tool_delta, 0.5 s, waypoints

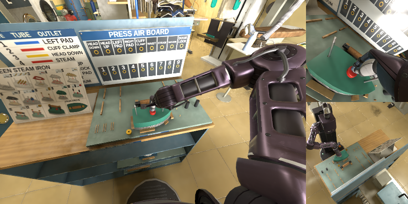R -2 412 331, -10 99 -3, -19 1 98, 0, tips 13 40 104, 19 40 104, 5 40 103, -8 34 50, -18 33 45. Base. Head -6 47. Camera 521, 0 73 68, 100 0 0

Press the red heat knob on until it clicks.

R501501457501500500531t500476501i501522502m502520502r500499504l500500504 B500500500
